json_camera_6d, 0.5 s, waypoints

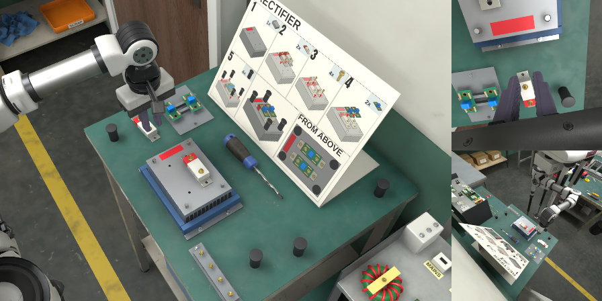R -163 -62 1049, -1 60 80, -79 49 -37, 18. Base. Camera 906, 0 -60 -80
{"arm": {"position": [-0.163, -0.062, 1.049], "rotation": [0.613, 0.634, -0.471, -0.790, 0.488, -0.372], "gripper": 0.018}, "base": [0.000, 0.000, 0.000]}

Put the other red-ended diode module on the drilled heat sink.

{"arm": {"position": [-0.173, -0.085, 1.060], "rotation": [0.613, 0.633, -0.473, -0.790, 0.487, -0.372], "gripper": 0.046}, "base": [-0.001, 0.000, 0.000]}
